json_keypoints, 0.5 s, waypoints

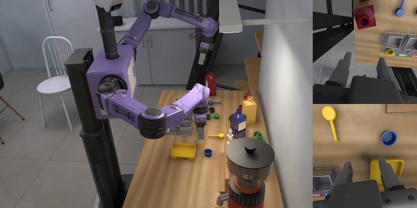R 442 -184 82, -1 0 -100, 0 -100 0, 54. L 496 321 233, -21 5 -98, -25 -97 0, 54. Base. Camera 370 -1279 905, -9 86 -51, 99 5 -10
{"right": {"points": [442.5, -184.2, 202.3, 441.8, -146.5, 82.5, 442.0, -220.7, 82.1]}, "left": {"points": [521.5, 314.6, 350.1, 486.6, 285.4, 233.1, 505.3, 356.9, 233.0]}, "base": [0.0, 0.0, 0.000]}

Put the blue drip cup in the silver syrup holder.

{"right": {"points": [472.8, -247.7, 181.2, 472.3, -210.7, 61.1, 472.4, -284.9, 61.2]}, "left": {"points": [521.6, 314.5, 349.8, 486.6, 285.4, 232.8, 505.3, 357.0, 232.8]}, "base": [0.2, 0.0, 0.000]}
